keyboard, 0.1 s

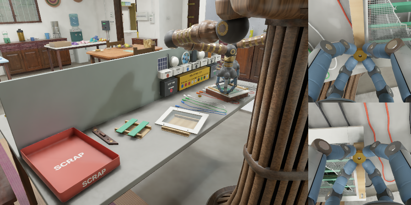R 596 520 1618, 0 100 0, 94 0 -33, 24, tips 0 -23 176, 21 0 176, 0 21 176, -22 0 176. L 497 520 1395, 0 100 0, 35 0 94, 21, tips 0 21 178, 20 -1 178, 0 -19 178, -21 0 177. Base. Camera 1397, -1 39 92, 100 3 0

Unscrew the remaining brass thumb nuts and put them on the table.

R> d1 q4 x16 thumb 0 1 0 L> q4 x15
